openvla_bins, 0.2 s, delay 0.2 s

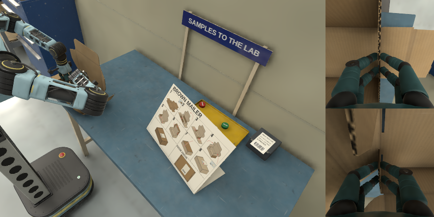R -368 -62 1259, 22 41 89, -74 -52 42, 0, tips 18 -7 130, 19 7 131, -19 9 131, -19 -6 131. L -585 -170 1345, -6 68 73, -74 -52 43, 1, tips 18 7 131, 19 -10 131, -19 -8 131, -19 8 132. Base. Camera 956, 6 -68 -73

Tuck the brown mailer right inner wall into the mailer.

128 128 128 128 128 128 31 128 125 128 128 132 128 128 130 128 128 124 128 128 131 133 128 128 128 0 128 124 125 128 135 123 128 135 122 128 121 123 128 128 128
